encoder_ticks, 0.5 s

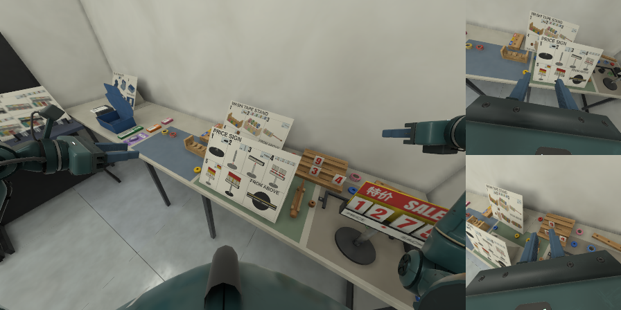R joints 24 32 35 124 43 -104 172, 454 -455 1217, 83 -2 -55, 0 -100 3, 22. L joints 9 45 16 128 -105 75 -11, 456 270 1178, 69 -54 -48, -62 -79 0, 50. Torso joints 508. Base. Camera 114 -4 1445, 76 -3 -65, -4 -100 0
2323,2416,2444,3454,2538,864,4004,22,2154,2557,2234,3501,858,2900,1919,50,508,0,0,2048

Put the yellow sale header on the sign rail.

2445,2244,2369,3488,2204,839,4010,22,2155,2557,2235,3502,858,2901,1920,50,508,0,0,2048
